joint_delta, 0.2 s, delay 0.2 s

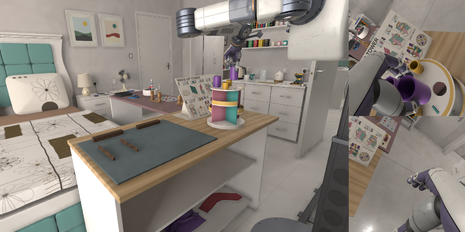R joints 106 96 -65 129 -86 92 -146, 370 -390 542, 0 0 -100, 100 0 0, 96, tips 15 -12 123, 21 106 124, 4 106 125, -13 107 122, -28 104 102. L joints 84 34 -90 124 50 -75 69, 465 17 329, 0 0 -100, -90 44 0, 38, tips 15 -20 124, 25 -73 126, 6 -72 125, -10 -42 56, -22 -41 51. Torso joints 857. Base. Camera -324 876 403, 82 -49 -29, -51 -86 -3

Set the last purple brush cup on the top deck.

R500500500500501500500500 L459452468470440527506486t501482496i499511498m500509498r500500500l500500500 B500500500
